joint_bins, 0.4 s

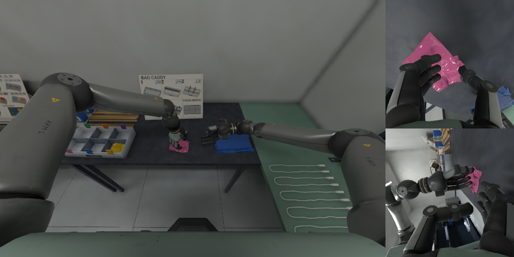R joints 72 43 -110 79 6 49 -116, 579 -54 880, 0 98 -21, 0 -21 -98, 21, tips 0 27 111, 23 66 147, 0 66 146, -23 65 147. L joints 97 17 -126 88 -46 2 -63, 587 69 783, 15 -13 -98, 69 -69 20, 34, tips 0 27 145, 23 -25 147, 0 -25 146, -23 -25 146. Torso joints 706. Base. Head 0 49. Camera 134 -1 1430, 66 0 -75, 0 -100 0

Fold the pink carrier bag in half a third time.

128 128 128 128 128 128 128 41 128 128 128 128 128 128 128 128 128 128 128 128 125 132 134 134 120 117 158 71 128 128 128 128 128 128 128 128 128 128 128 128 128 128 128 128 128 128
